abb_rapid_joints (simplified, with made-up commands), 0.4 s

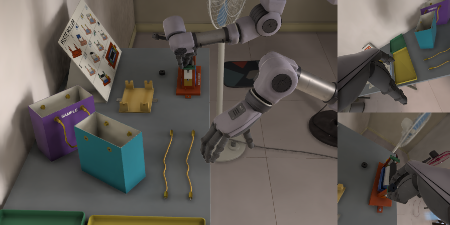R joints 5 4 81 -27 -106 120, 357 -404 128, -1 0 -100, -56 -83 0, 22, tips 13 28 125, 22 64 126, 5 65 126, -12 42 56, -28 39 51. L joints -12 18 131 12 -81 12, 400 321 287, 0 0 -100, -100 0 0, 96, tips 15 12 123, 26 -105 124, 5 -106 125, -16 -106 122, -40 -102 103. Torso joints 663. Base. Camera 697 1205 1041, -14 -81 -57, -98 19 -3
T_ROB_R: MoveAbsJ [4.6,4.5,80.7,-27.0,-105.7,120.1], v10, fine, tool0;
T_ROB_R: g_MoveTo 21.6;
T_ROB_R: Set_thumb [13.3,27.5,124.8];
T_ROB_R: Set_index [21.9,63.8,126.0];
T_ROB_R: Set_middle [5.0,64.5,125.8];
T_ROB_R: Set_ring [-11.7,42.3,55.6];
T_ROB_R: Set_little [-27.6,39.5,50.9];
T_ROB_L: MoveAbsJ [-11.8,18.1,130.9,11.9,-80.9,12.1], v10, fine, tool0;
T_ROB_L: g_MoveTo 96.0;
T_ROB_L: Set_thumb [15.0,12.0,123.1];
T_ROB_L: Set_index [25.9,-105.4,124.4];
T_ROB_L: Set_middle [5.0,-106.2,125.3];
T_ROB_L: Set_ring [-16.1,-106.3,121.7];
T_ROB_L: Set_little [-39.7,-102.0,103.2];
Set_torso [663.2];
Set_base [0.0,0.0,0.0];

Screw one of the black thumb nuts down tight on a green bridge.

T_ROB_R: MoveAbsJ [-1.7,3.8,87.2,-31.8,-95.2,104.2], v80, fine, tool0;
T_ROB_R: g_MoveTo 33.0;
T_ROB_R: Set_thumb [13.8,21.8,123.9];
T_ROB_R: Set_index [23.0,70.2,125.5];
T_ROB_R: Set_middle [5.0,71.1,125.2];
T_ROB_R: Set_ring [-11.7,41.2,59.1];
T_ROB_R: Set_little [-27.6,38.4,53.9];
T_ROB_L: MoveAbsJ [-11.9,18.1,131.0,11.9,-80.9,12.1], v10, fine, tool0;
Set_base [-0.1,-0.2,0.0];
